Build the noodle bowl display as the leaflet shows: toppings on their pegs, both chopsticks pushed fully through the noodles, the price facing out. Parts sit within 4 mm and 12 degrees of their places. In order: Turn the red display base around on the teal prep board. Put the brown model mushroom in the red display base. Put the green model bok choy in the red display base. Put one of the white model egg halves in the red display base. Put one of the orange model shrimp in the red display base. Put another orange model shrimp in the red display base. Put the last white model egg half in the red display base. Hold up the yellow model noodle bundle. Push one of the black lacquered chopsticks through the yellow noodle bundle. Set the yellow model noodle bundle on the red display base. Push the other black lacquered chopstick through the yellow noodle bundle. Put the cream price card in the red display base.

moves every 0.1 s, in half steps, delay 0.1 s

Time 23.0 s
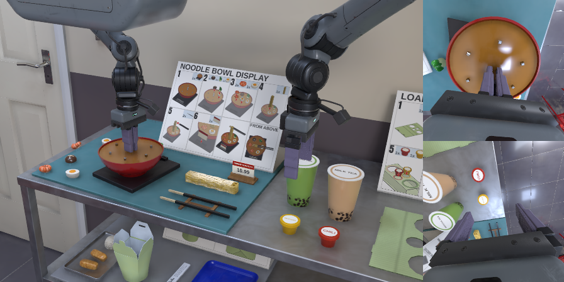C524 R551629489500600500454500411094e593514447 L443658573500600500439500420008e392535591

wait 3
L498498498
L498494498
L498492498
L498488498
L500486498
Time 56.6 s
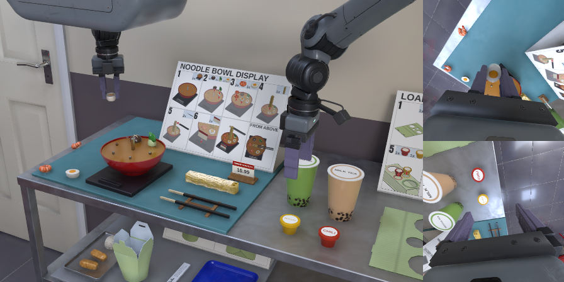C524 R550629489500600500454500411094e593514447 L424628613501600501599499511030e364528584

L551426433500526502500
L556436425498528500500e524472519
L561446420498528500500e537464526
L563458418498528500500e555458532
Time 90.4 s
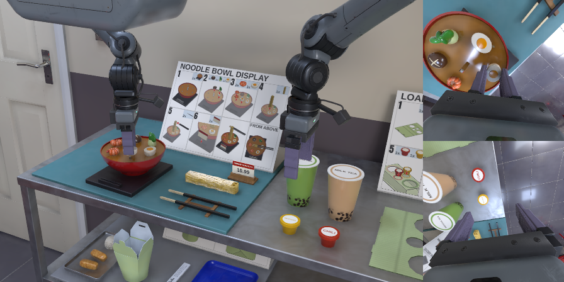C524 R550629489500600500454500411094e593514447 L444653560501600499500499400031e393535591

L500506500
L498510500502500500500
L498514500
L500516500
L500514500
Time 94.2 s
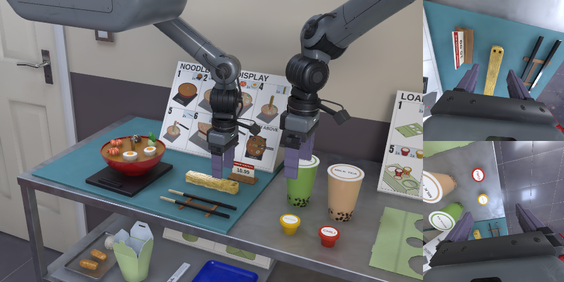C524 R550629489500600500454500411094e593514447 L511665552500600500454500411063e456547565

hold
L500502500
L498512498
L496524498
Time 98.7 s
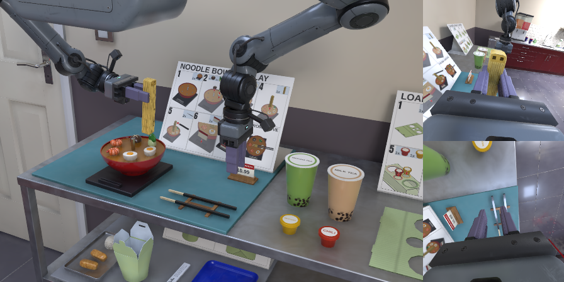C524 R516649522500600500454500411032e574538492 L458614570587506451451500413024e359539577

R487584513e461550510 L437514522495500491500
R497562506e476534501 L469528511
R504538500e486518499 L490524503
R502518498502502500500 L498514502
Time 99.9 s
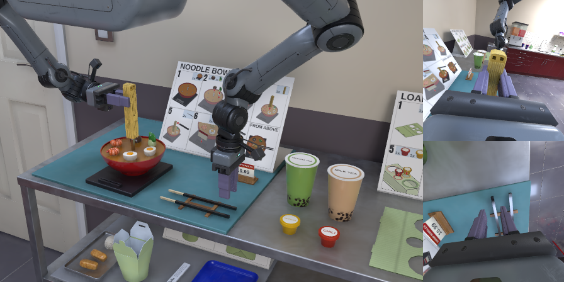C524 R513667525500600501453500412032e564549495 L446620574587499451451500413024e358545572

L500512500
L500508500
hold
hold
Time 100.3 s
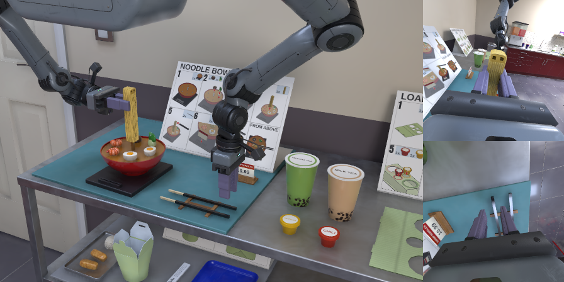C524 R513667525500600501453500412032e564549495 L446622574587500451451500413024e359547572

hold
L500508500
L500518500
L500528500
L500532500
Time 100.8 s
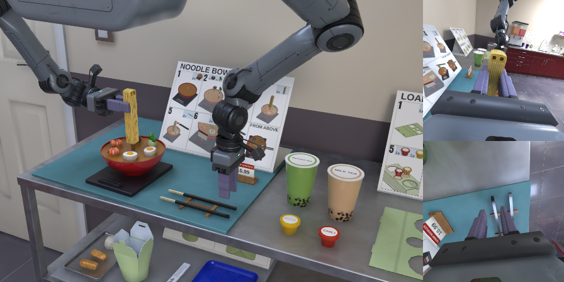C524 R513667525500600501453500412032e564549495 L446624574587499451451500413024e360549571

L502526500
L502518498
L500508500
hold
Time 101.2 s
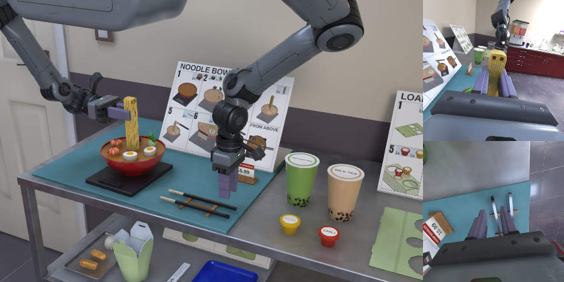C524 R513667525500600501453500412032e564549495 L446630574587500451451500413024e363554570

hold
R498510500
R498522500500498500500
R498538498
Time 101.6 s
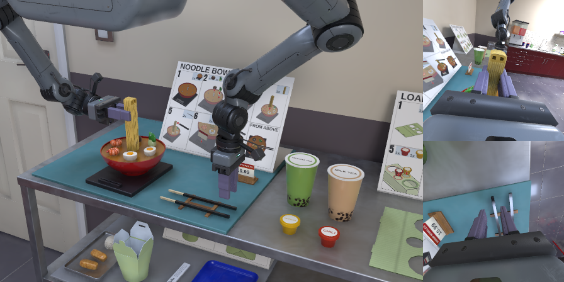C524 R513667525500600501453501412032e564550495 L446630574587499451451500413024e363554570

R498550498498498500500
R498540498
R500520500
R502508500
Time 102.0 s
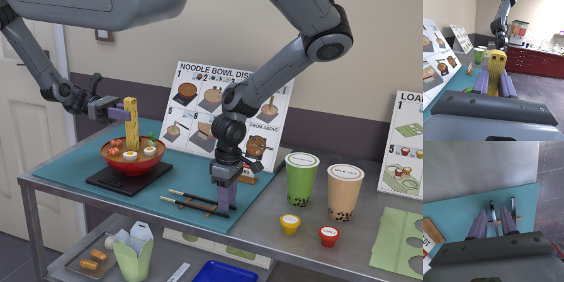C524 R513676524500600500455500411032e559555495 L446630574587499451451500413024e363554570

hold
hold
R502498500500500500468
hold
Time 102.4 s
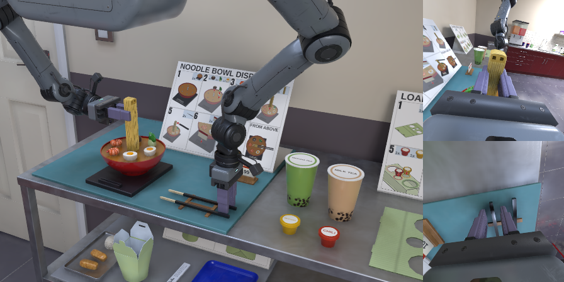C524 R513677524500600500454500411032e558556495 L446630574587499451451500413024e363554570

hold
hold
hold
hold
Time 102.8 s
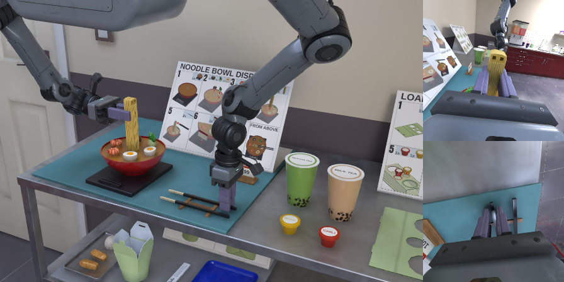C524 R513677525500600500454500411009e559555495 L446630574587499451451500413024e363554570

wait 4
R500500498
hold
hold
hold
R500490500
R500476500
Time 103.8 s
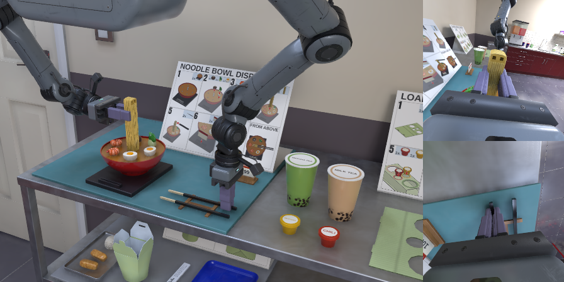C524 R513677524500600500454500411006e559555495 L446630574587499451451500413024e363554570

R500446500e526470505
R500416502500502500500e533454508
R499396508e535446508
R495388512500502500500e529444511
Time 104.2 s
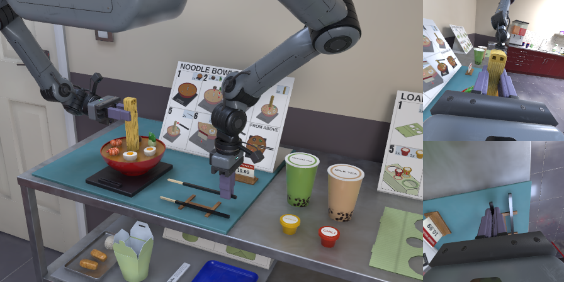C524 R513666524500600500454500411006e564549495 L446630574587499451451500413024e363554570

R492386517e520442518
R487386527498502498500
R482392538498504498500
R473398549e487444545
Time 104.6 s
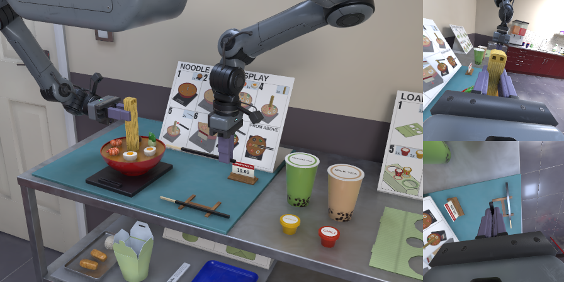C524 R511641528501600501453501412006e569537499 L446630574587499451451500413024e363554570

R461410562500502500500e465430565
R451428569500504500500e446428575
R445458561e441442566
R447482547
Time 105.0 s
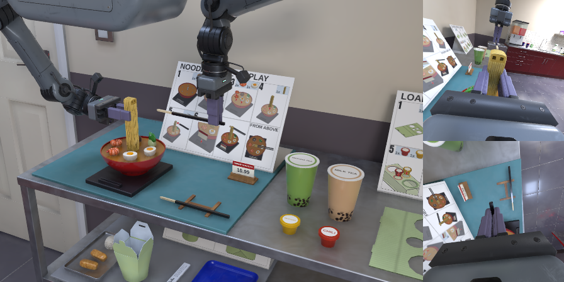C524 R503621541501600501451501413006e562522512 L446630574587499451451500413024e363554570

R463492530
R478498514
hold
hold
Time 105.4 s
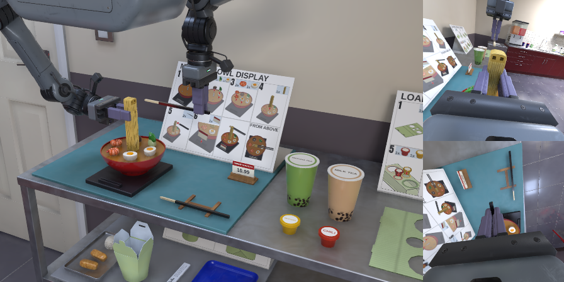C524 R495619548501600500450501413006e554519519 L446630574587499451451500413024e363554570

hold
hold
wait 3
R496504504
R489508507498498500500
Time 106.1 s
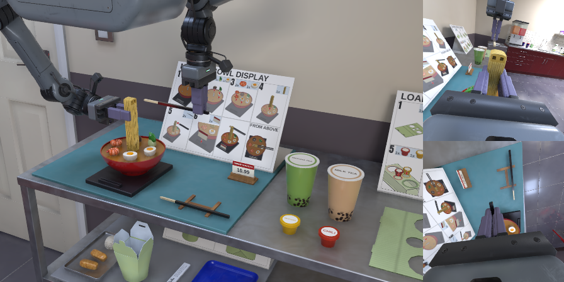C524 R494619549501600500450501413006e553519519 L446630574587499451451500413024e363554570

R481510510
R474508513
R472504515
R474502515
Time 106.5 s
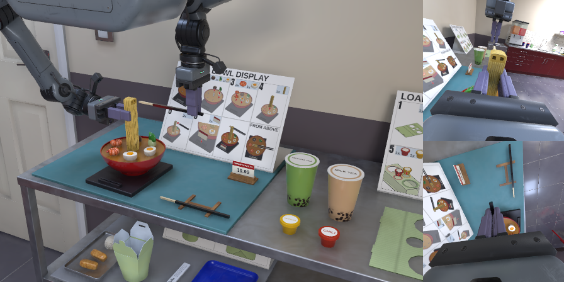C524 R490621551501600499451500413006e549521521 L446630574587499451451500413024e363554570

R481502512
R489500507
hold
R500500500
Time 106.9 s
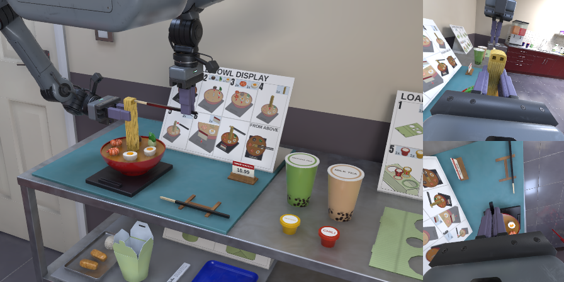C524 R486621553501600500451500413006e545522523 L446630574587499451451500413024e363554570

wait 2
R494500503
R485500506
R477500512
R470500517
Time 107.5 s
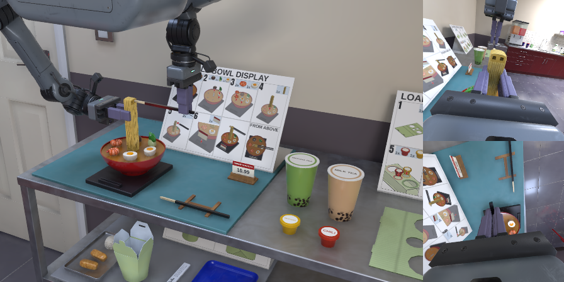C524 R484621555501600500451500413006e543522524 L446630574587499451451500413024e363554570

R468500519
R470500517
R479500512
R487500507
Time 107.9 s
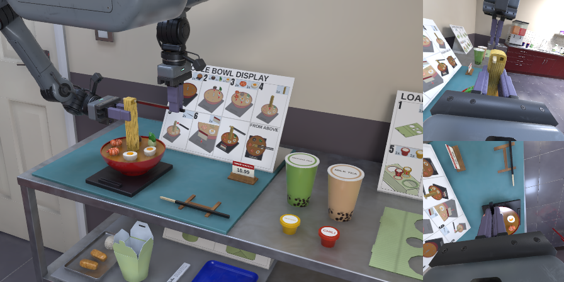C524 R477621558501600500451500413006e536523527 L446630574587499451451500413024e363554570

hold
hold
hold
R500500500500500500518
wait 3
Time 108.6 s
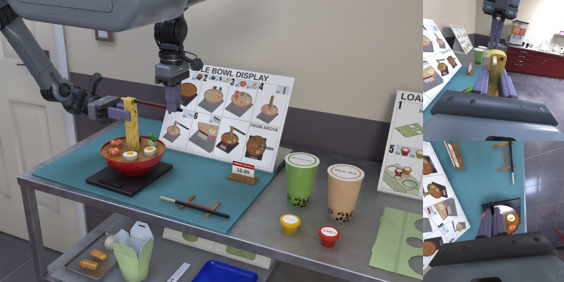C524 R476621559501600500451500413006e535523527 L446630574587499451451500413024e363554570

hold
hold
hold
hold
R504492496
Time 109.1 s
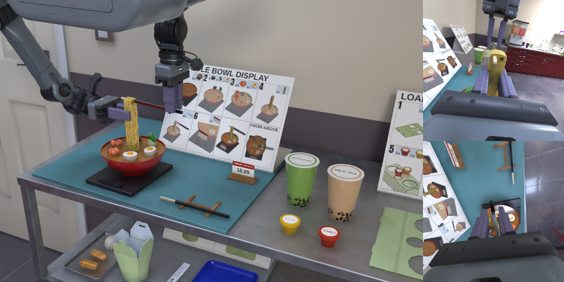C524 R476621559501600500451500413024e534523527 L446630574587499451451500413024e363554570

R511482493500500500508
R522470482e526466497
R535466470e541448492
R552480445e558464480
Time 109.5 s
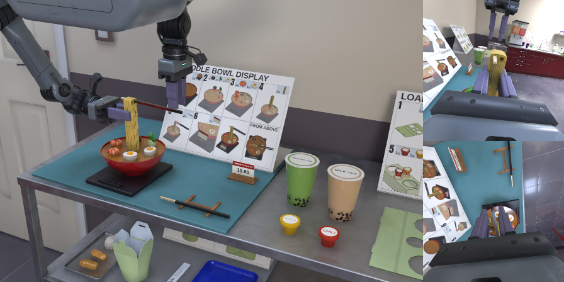C524 R480616556501600500451500413024e538519527 L446630574587499451451500413024e363554570

R562504422e574488466
R566524412500498500500
R563536414
R559548416
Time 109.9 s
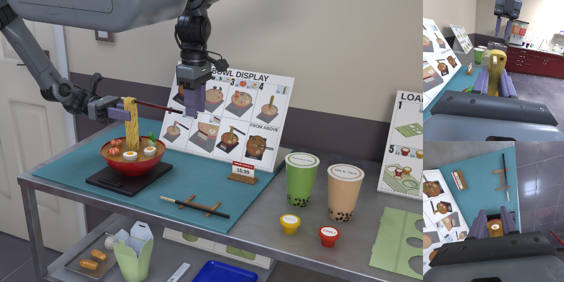C524 R493618540501600500452501412032e553515520 L446630574587500451451500413024e363554570

R557560419e563548440
R554570425500498502500e555550437
R548580431
R540588442500498500500
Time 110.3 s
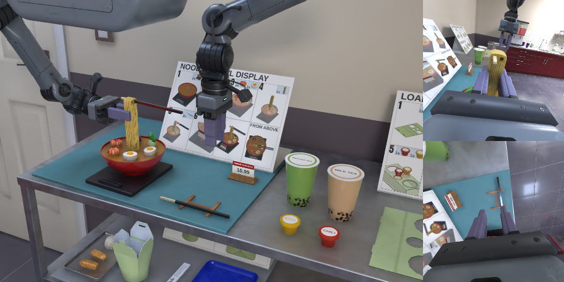C524 R506632523500600500452500412032e566524507 L446630574587500451451500413024e363554570

R533598451
R524602466
R514600477e499576450
R509584489e494568457
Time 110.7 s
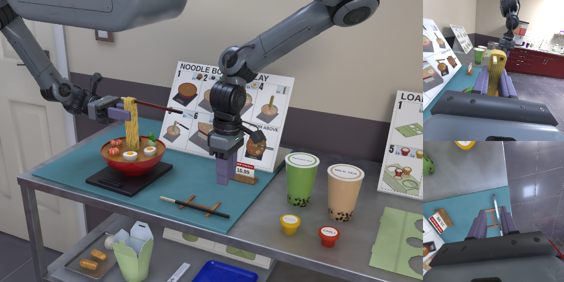C524 R512653514500600500453500412032e570537498 L446630574587499451451500413024e363554570

R505562492
R502534502
R500516500
hold
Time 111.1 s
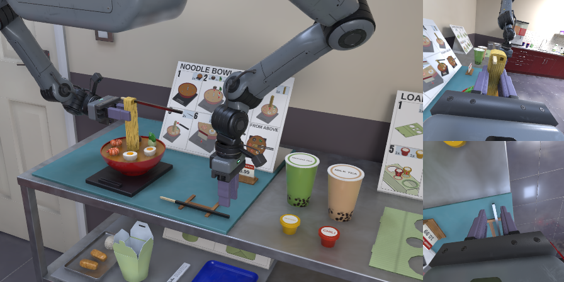C524 R513665512500600500453500412032e568548492 L446630574587499451451500413024e363554570

hold
hold
R498508500
R498522500500498500500
R498540500
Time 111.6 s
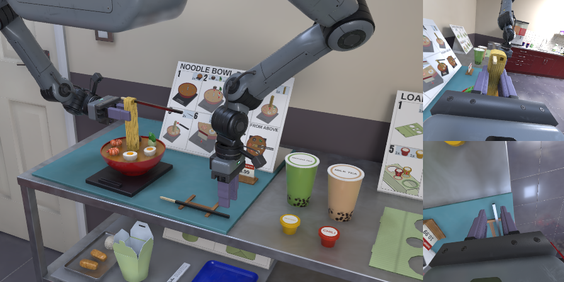C524 R513666512500600500453500412032e568548492 L446630574587499451451500413024e363554570

R498550500e484536480
R500538498e490532477
R502520498e495514489
R502508502502500500500
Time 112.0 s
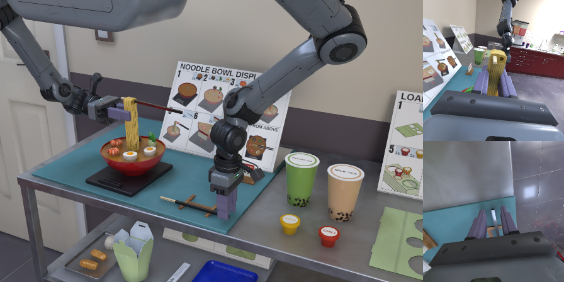C524 R512675512500600500454500411032e564555489 L446630574587499451451500413024e363554570

hold
hold
R500500500500500500468
hold
hold
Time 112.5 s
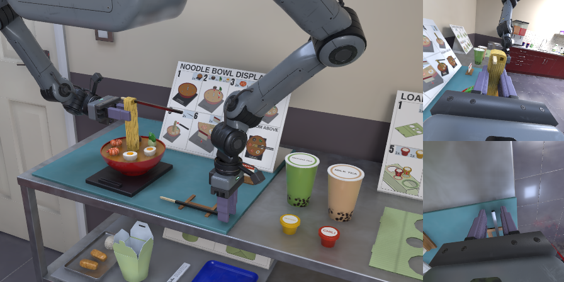C524 R512676512500600501454501411032e564555489 L446630574587499451451500413024e363554570

hold
hold
hold
hold
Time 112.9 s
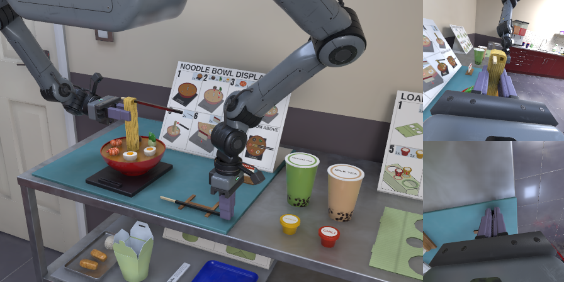C524 R512676512500600501454501411006e564555489 L446630574587499451451500413024e363554570

hold
R500488500
R500472500
R502442502
R500412502e532456503
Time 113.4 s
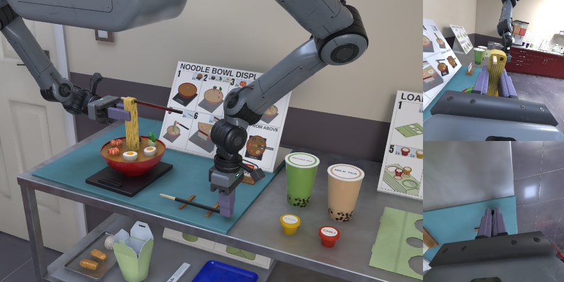C524 R512673512500600501454501411006e565554489 L446630574587499451451500413024e363554570

R499392508e529446513
R496384516498502498500e522444520
R495384526498504498500e513444530
R492388537e502442538
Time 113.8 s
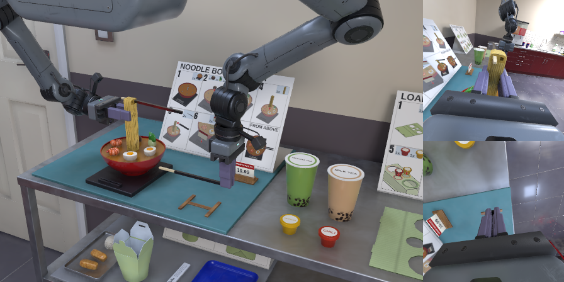C524 R512651514501600501453501412006e572543490 L446630574587499451451500413024e363554570

R487394551496502498500e493442550
R481402564e477426568
R472416579498502498500e459408584
R463432587498504498500e449418579
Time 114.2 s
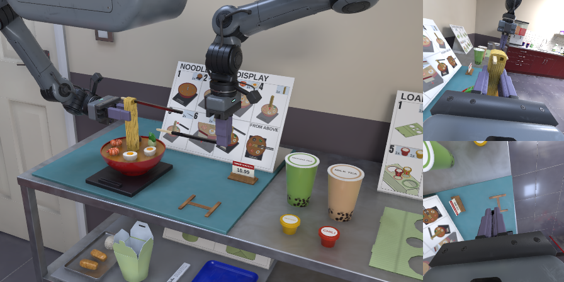C524 R509628525502600500452501412006e571529501 L446630574587499451451500413024e363554570

R454458576e443460562
R450480557e444478550
R462494534e458480536
R480498516e476482520
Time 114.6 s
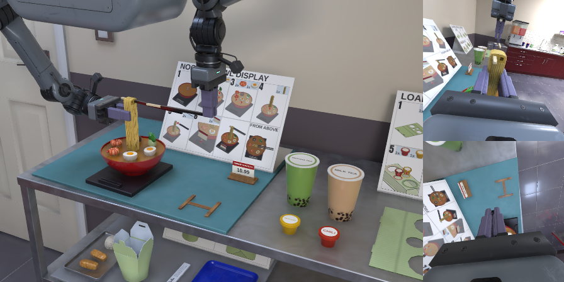C524 R500617541503600499450500413006e558517516 L446630574587499451451500413024e363554570

hold
hold
hold
hold
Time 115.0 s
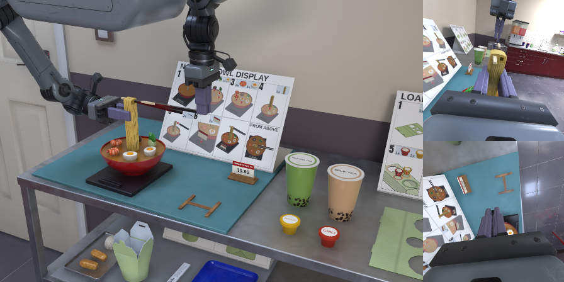C524 R497617544503600499450501413006e555515518 L446630574587499451451500413024e363554570

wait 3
R494504503
R487508507500498500500
R481508510
R477506512
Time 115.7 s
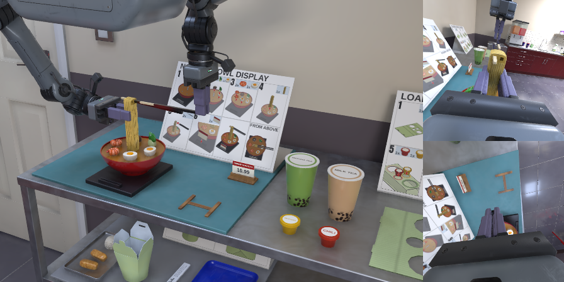C524 R496618544503600499451501413006e554516519 L446630574587499451451500413024e363554570

R472504515
R474502513
R483500510
R489500507
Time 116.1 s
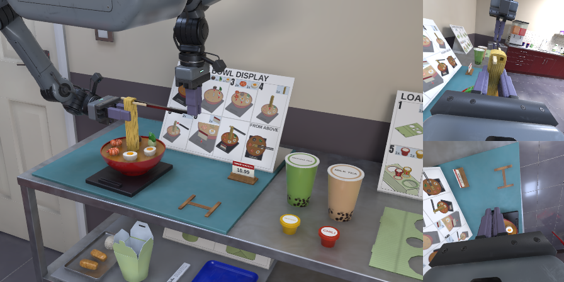C524 R490619547503600499451500413006e549517522 L446630574587499451451500413024e363554570

hold
hold
hold
R494500503
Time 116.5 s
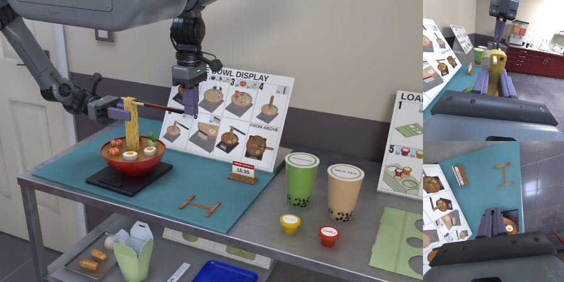C524 R489619548503600499451501413006e547518523 L446630574587499451451500413024e363554570

R485500506
R477500512
R470500517
R468500519
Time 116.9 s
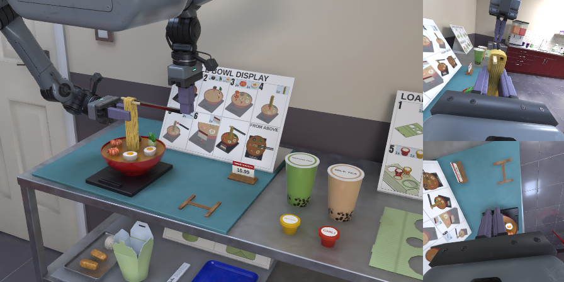C524 R485619550503600499451501413006e544518524 L446630574587499451451500413024e363554570

R470502515
R479502510
R489500507
R496500504
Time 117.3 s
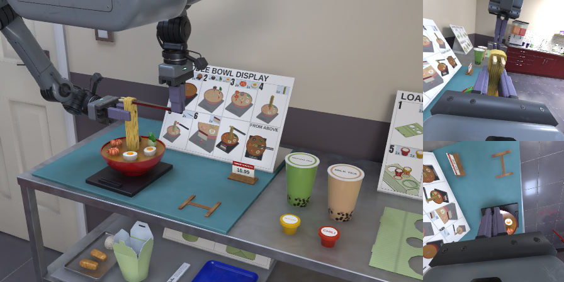C524 R479619553503600499451501413006e538519526 L446630574587499451451500413024e363554570

hold
hold
R500500500500500500510
hold
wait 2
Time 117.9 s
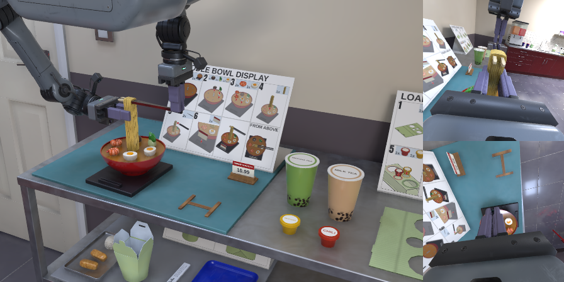C524 R479619554503600499451501413006e538519527 L446630574587499451451500413024e363554570

hold
hold
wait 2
R500490498e504486500 L500502498500500500522
R504478500500500500540
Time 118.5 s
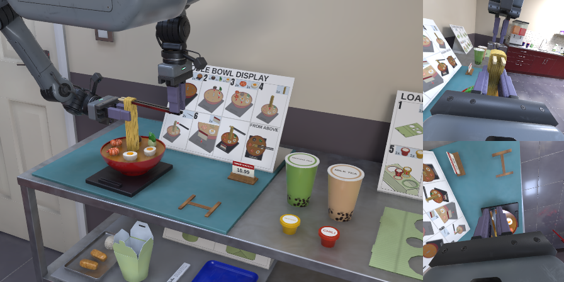C524 R479619554503600499451501413016e538519527 L446630574587499451451500413024e363554570

R520470504500504500540
R539472508500512500540
R565488515500532500540
R584510523500550502540
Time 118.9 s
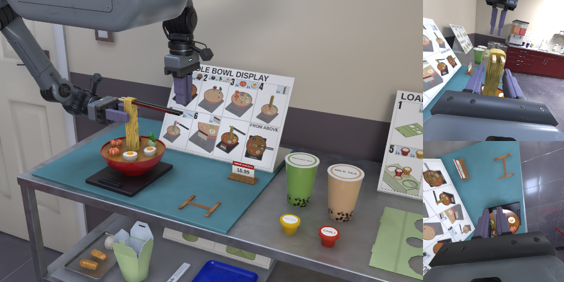C524 R485613555503600499445501417016e542515526 L446630574587500451451500413046e363554570

R588526523502560502540
R582534521502566500540 L500500500
R577542518500570500540e533530473 L492500503
R573548518500572500540e527532475 L483500510
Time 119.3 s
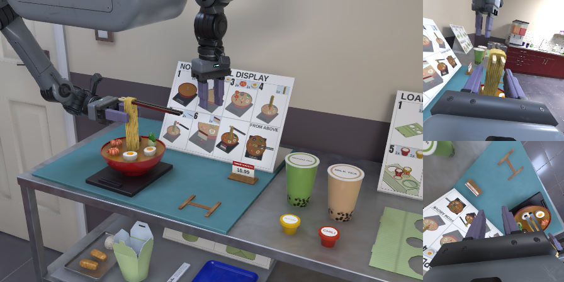C524 R504619560501600499413501451044e553519519 L446630574587499451451500413046e363554570

R567554517502570500540e521538476 L464500520
R561562514502570500528e514544477 L447498531
R553570514502568500500e504550480 L438488536
R547578513502566500500e494554485 L440478536
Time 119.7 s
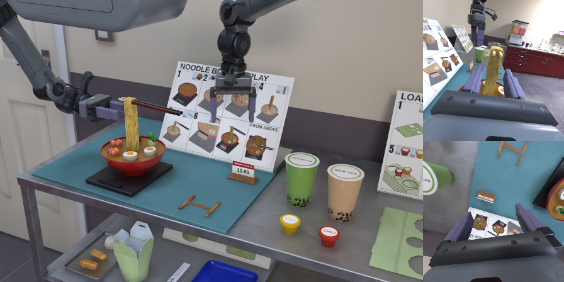C524 R518632564500600499400501504094e558527514 L437630579587500451451500413046e362554569

R535586510502560500500 L451474529
R526590505502552500500 L466476521
R514580503500532498500 L481484510
R506562503500512498500 L491492505
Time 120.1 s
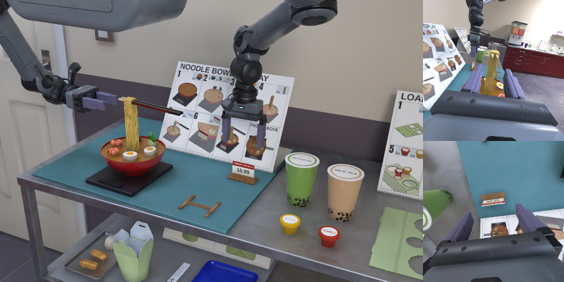C524 R526651565500600499411500545094e555540511 L427624585587500451451500413046e357550568

R500538502
R500520498 L500500500
hold
hold
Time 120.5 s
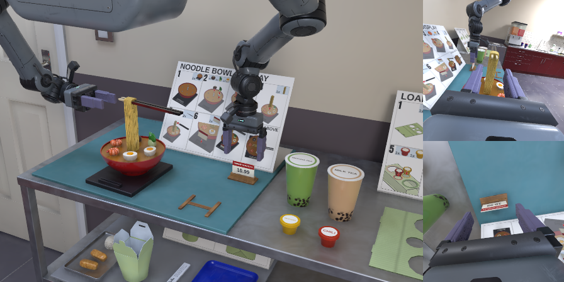C524 R526658565501600499412501547094e549546511 L427624585587499451451500413046e356549568

hold
hold
R500510500502498500500
R498522500
R496542500502498500500
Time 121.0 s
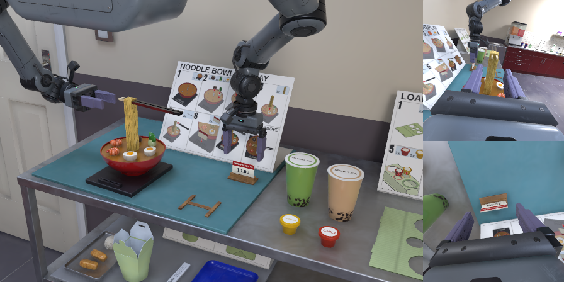C524 R526659566501600500411501547094e549546511 L427624585587499451451500413046e356549568

R496552502
R498542500
R502522500
R502508500
